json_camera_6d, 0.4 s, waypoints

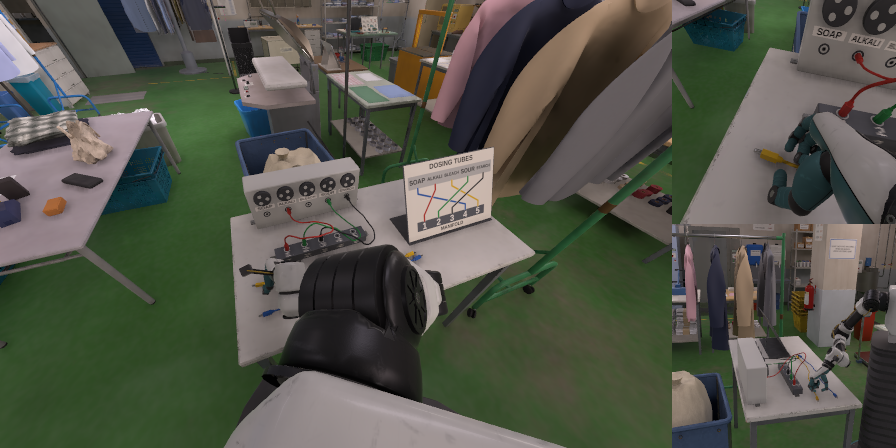R -231 194 731, -44 71 55, -19 -67 72, 14, tips 18 27 107, 17 68 108, 6 44 74, -10 40 66, -22 40 59. Base. Head -76 46. Camera 1512, 1 -69 -72
{"arm": {"position": [-0.231, 0.194, 0.731], "rotation": [-0.879, -0.215, -0.425, -0.186, -0.666, 0.722], "gripper": 0.014, "thumb": [0.018, 0.027, 0.107], "index": [0.017, 0.068, 0.108], "middle": [0.006, 0.044, 0.074], "ring": [-0.010, 0.040, 0.066], "little": [-0.022, 0.040, 0.059]}, "base": [0.000, 0.000, 0.000], "head": [-1.321, 0.801]}

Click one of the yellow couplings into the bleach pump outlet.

{"arm": {"position": [-0.231, 0.197, 0.734], "rotation": [-0.879, -0.218, -0.425, -0.186, -0.663, 0.725], "gripper": 0.014, "thumb": [0.018, 0.026, 0.107], "index": [0.017, 0.068, 0.108], "middle": [0.006, 0.044, 0.074], "ring": [-0.010, 0.040, 0.066], "little": [-0.021, 0.040, 0.059]}, "base": [0.000, 0.000, 0.000], "head": [-1.320, 0.801]}
